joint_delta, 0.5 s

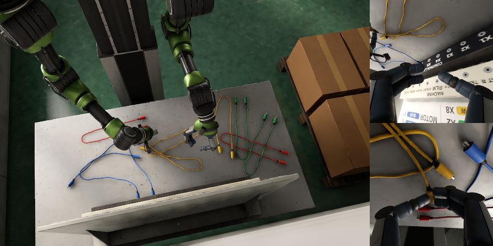R joints -37 -17 98 43 -77 109, 220 -8 869, -21 -5 -98, 24 -97 0, 5, tips 0 -11 128, 12 10 131, -12 12 130. L joints 5 -35 137 -8 -52 -126, 371 200 1061, 37 -37 -85, 71 71 0, 24, tips 0 21 129, 12 -20 131, -12 -20 131. Torso joints 807. Base. Camera 694 88 2153, -37 8 -93, 19 98 0

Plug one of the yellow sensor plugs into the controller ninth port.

R342540486481581644495t500508496i500489493m500493497 L500500500500500500501t500500500i500500500m500500500
